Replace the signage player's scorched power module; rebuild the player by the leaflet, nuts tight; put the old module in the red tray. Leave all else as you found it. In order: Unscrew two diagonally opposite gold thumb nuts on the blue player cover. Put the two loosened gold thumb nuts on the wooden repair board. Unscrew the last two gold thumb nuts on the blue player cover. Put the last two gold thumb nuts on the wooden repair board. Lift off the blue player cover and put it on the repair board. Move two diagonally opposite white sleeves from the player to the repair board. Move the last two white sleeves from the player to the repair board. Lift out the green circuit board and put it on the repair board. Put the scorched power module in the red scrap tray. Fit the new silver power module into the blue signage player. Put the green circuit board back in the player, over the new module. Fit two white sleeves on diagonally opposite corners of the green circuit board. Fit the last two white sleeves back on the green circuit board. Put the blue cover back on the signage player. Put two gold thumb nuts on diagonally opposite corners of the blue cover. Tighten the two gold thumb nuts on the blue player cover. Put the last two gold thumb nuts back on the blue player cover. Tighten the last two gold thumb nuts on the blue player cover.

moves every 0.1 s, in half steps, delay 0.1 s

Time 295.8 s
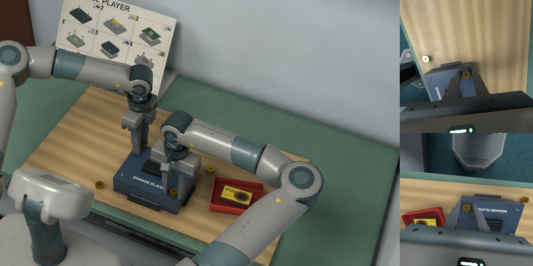C545 R501827517500600500410500545034e573759471 L475828560500600500543500590034e392743550

hold
R499498498500502500479 L499498498500500500479
R499498498500510500500 L499498498500510500500
R499498498500552500500e496488500 L499498498500550500500
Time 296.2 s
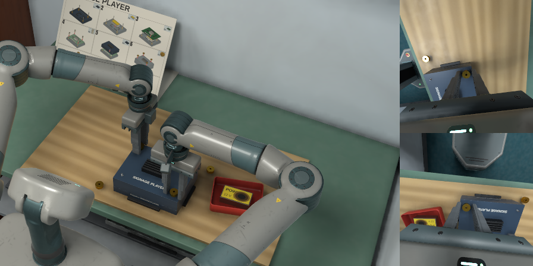C545 R501827517500600500410500544034e573759471 L475827560500600500543500590029e392743550

R499498498500596500500 L499498498500596500500
R499498498500632500500 L499498498500632500500e499530512
R497498499500648500500 L499498498500648500500
R499498498500654500500e492472497 L499498498500654500500
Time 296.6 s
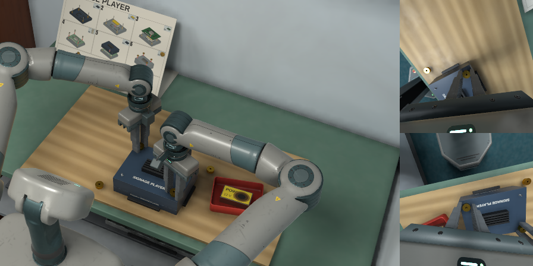C545 R501828517500600500435500576023e573756471 L475827559500600500575500567022e391746551

R499498498500656500500 L500498500500656500500
R499498498500656500500e492464492 L500498500500656500500
R499498498500656500500 L500498500500656500500
R499498498500656500500 L502498499500656500500
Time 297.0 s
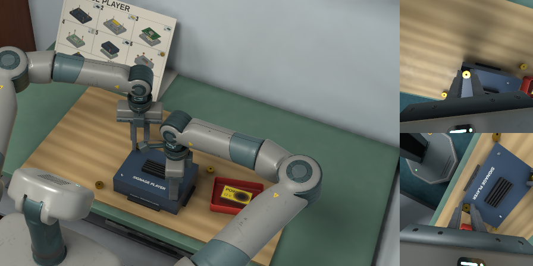C545 R501828517500600500513500599023e572752470 L475827559500600500599500489022e391751552

R499498498500656500500 L502498499500656500500e501528508
R498498496500656500500 L502498499500656500500
R498498496502656499500e488460492 L502498499500656500500
R498498496500646500500 L501498497500646500500
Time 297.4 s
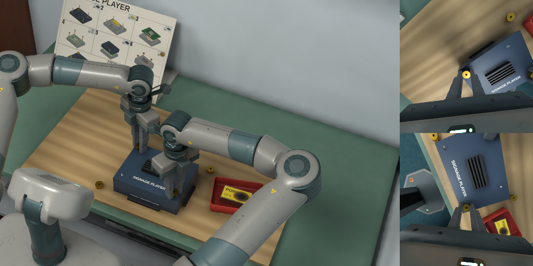C545 R501828517500600500583500555022e570746469 L475828559500600500557500418022e390755554

R498498496500628500500 L501498497500628500500
R498498496500612500500 L501498497499612498500
R498498496500600500500 L501498497499602498500
R498498496500596500500e486474497 L501498497500596500500e503514503
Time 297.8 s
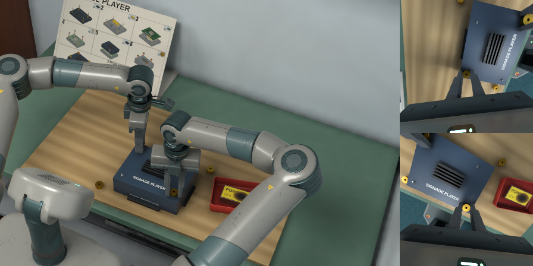C545 R502828517500600500599500485022e568741468 L475828560500600500487500401022e390759555

R498498496500594500500 L501498497500594500500
R497498497500594500500 L501498497500594500500
R497498497500594500500 L501498497500594500500
R497498497500584500500 L501498497500586500500
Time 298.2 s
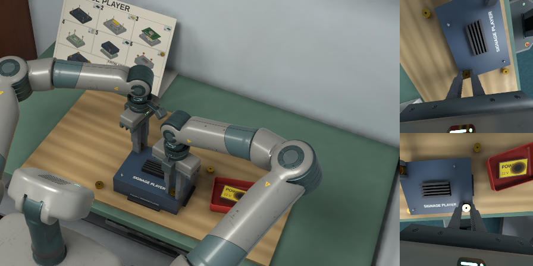C545 R502828517500600500578500437022e566736467 L475828560500600500439500421022e390761555

R497498497500566500500 L501498497500568500500
R497498497500548500500 L501498497500550500500
R499498498500488500500 L499498498500488500500
hold
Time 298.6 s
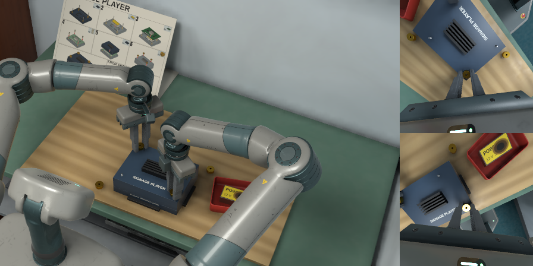C545 R502828517500600500548500412022e565733466 L475828560500600500413500450022e390763555

R499498498500474500500
hold
hold
R499498498500520500500
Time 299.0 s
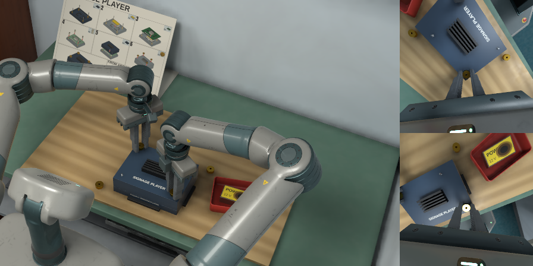C545 R502828517500600500556500417022e565734466 L475828560500600500419500442022e390762555

R497498497500544500500
R497498497500566500500
R497498497500574500500e484476498
R497498497500576500500
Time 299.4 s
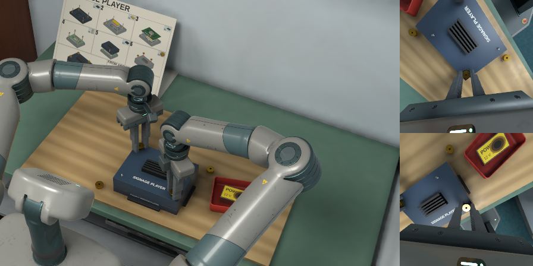C545 R502828517500600500541500409022e565733466 L475828560500600500419500441022e390762555

R497498497500574500500
R497498497500556500500
hold
hold
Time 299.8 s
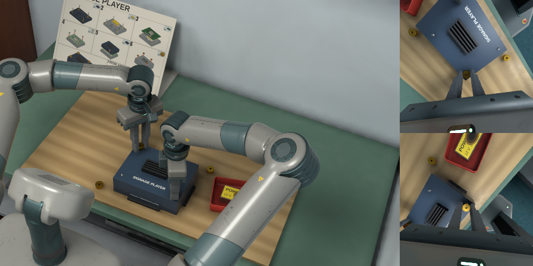C545 R502828517500600500505500400022e562729465 L475828560500600500419500441022e390762555

R499498498500500500500 L499498498500500500500
hold
hold
hold
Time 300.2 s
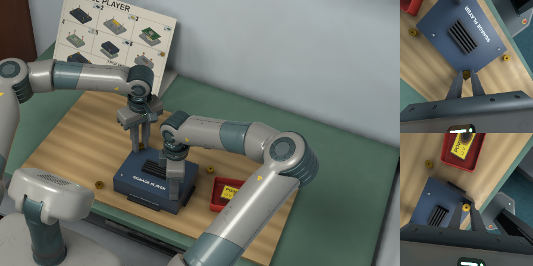C545 R502828517500600500500500400022e562729465 L475828560500600500419500441022e390762555

hold
R499498498500498500516 L499498498500500500516
hold
hold
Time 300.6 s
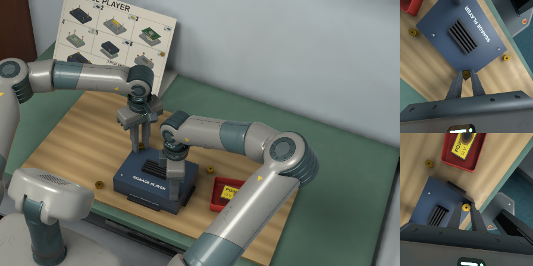C545 R502828517500600500501500400038e562729465 L475828560500600500419500441037e390762555

hold
hold
R499486498 L499486498
R499468498 L498468496
R511450515500474500500 L485454485499480498500
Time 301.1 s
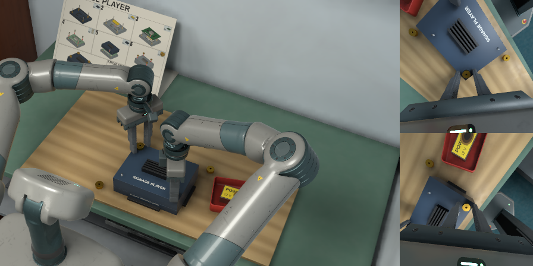C545 R502827517500600500502500400038e562729465 L475827560499600500419500441038e390762555

R527438536500440500500 L468450466499452498500
R545444557500406500500e535560511 L451458452500424500500
R553456571500388500500e549606527 L442470442500410500500
R560474576500380500500e541614534 L437482440500404500500
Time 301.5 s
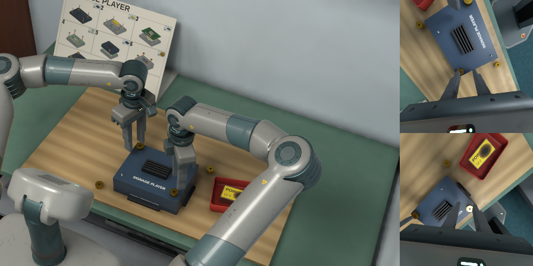C545 R506818523500600500534500406038e564730464 L470820555500600500437500422038e386758555

R562486578500376500500 L436492439500402500500
R562494578502376499500 L435500437498400501500e445476489
R562506576502374499500 L434510435498400501500e445480489
R561518578502374499500 L434522435498400501500e443486490
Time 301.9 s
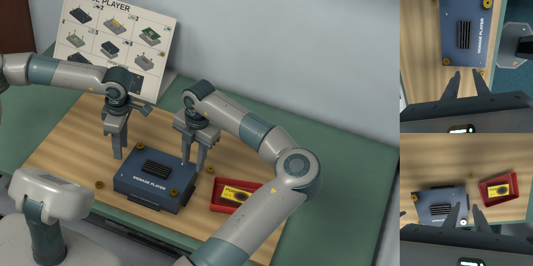C545 R515816535499600500585500447038e570746469 L460819545500600501486501401038e376753553

R561536578502374499500e496584541 L438534438498404501500e448496492
R558562577502378499500e494596542 L440556443498410501500e455510496
R554588568502390499500e496598537 L451572452500422500500
R541600550502418499500e497582528 L462578464500444500500
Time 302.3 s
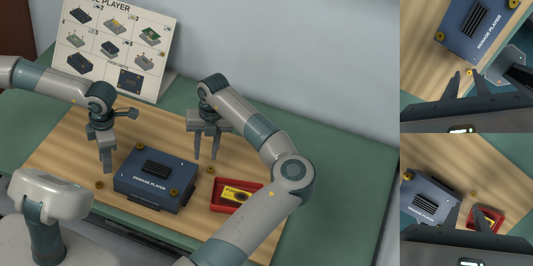C545 R525822548499600499599501512038e569757474 L450825536500600500537500407038e368752551

R524590531502448499500 L477568477500466500500
R511562515 L489546485
R504532505
hold
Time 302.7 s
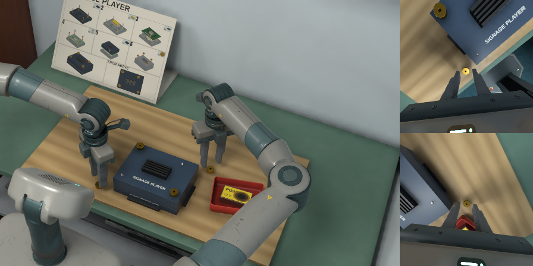C545 R529835553499600499591501541038e569768478 L447835533500600500554500416038e365756552

hold
R499500498502500499500
hold
hold
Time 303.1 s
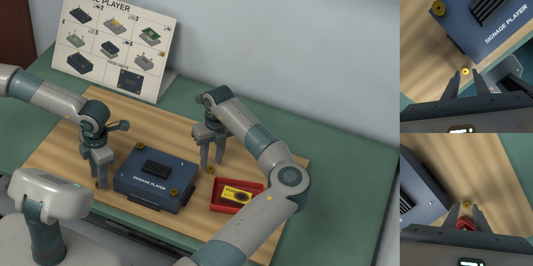C545 R529836553500600500591500541038e569768478 L447836532500600500555500416038e365756552

R501516497 L499516503
R503532497500502500500 L497532503500502500500
R503540497 L495540504
R501536497 L497536503
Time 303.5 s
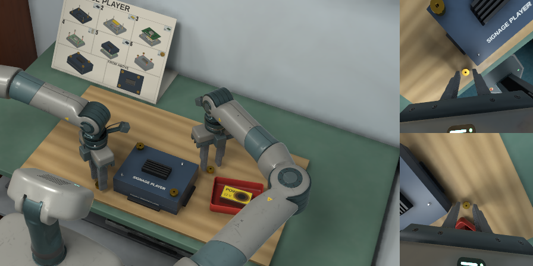C545 R529839553500600500591500541038e569770478 L446839533500600500554500416038e365758553

R499524498 L497524499
L499512498
hold
hold
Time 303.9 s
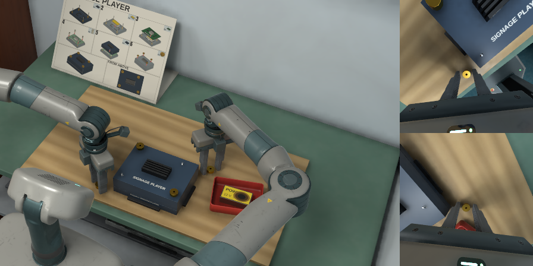C545 R529843553500600500591500540038e570772478 L446843533500600500554500416038e365761553

hold
R499498498500500500475 L501498497500500500475
hold
hold
hold
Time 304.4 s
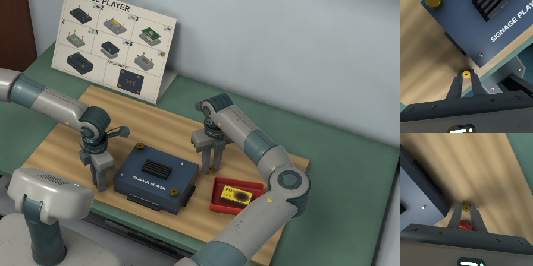C545 R529843553500600500591500540024e570772478 L446843533500600500554500416023e365761553

R501494497 L499496498
R501488497 L499490498
R499472498502496499500 L499470498499498498500
R497450497502490499500 L502444499499494498500
R487426495500466500500 L508416499500474500500
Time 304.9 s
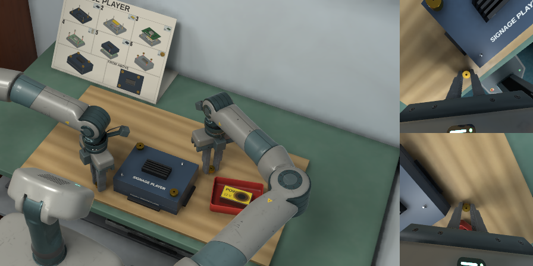C545 R529842553500600500591500541023e570772478 L446842533500600500554500416022e365760553

R472410491500428500500 L520390496500444500500e516426482
R458410488500394500500 L533386494501410502500e531416480
R452428484499370498500 L544402492498378501500e541414478
R447450484499358498500 L551434491498358501500e552426479
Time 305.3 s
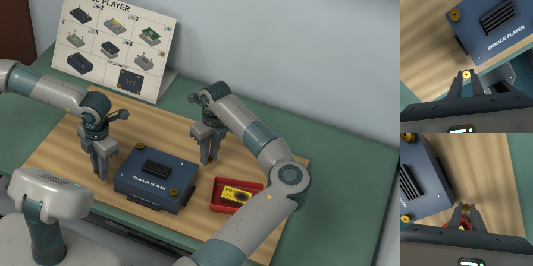C545 R526830552500600501574500567023e568766478 L449827533501600500573500432022e366751551

R445468485499354498500 L555462491500348500500
R445482485498352501500 L556486493500344500500
R447492484498354501500 L554502494500344500500
R450498485498362501500 L551514493500354500500
